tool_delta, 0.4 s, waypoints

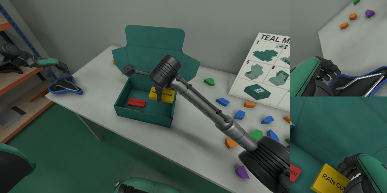R 56 379 335, 0 100 0, 27 -1 96, 54, tips 16 12 124, 21 81 125, 4 81 125, -12 81 122, -27 77 109. L -465 422 500, 0 100 -1, -44 -1 -90, 66, tips 15 -7 124, 21 -87 126, 4 -87 125, -12 -88 122, -27 -89 109. Base. Head 13 43. Camera 510, -2 77 64, 100 3 0

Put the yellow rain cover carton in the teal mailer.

R522508580499500501486t500508499i500496500m500498500r500499500l500500500 L501499499500500500501t500500500i500500500m500500500r500500500l500500500 B500499500 E499500
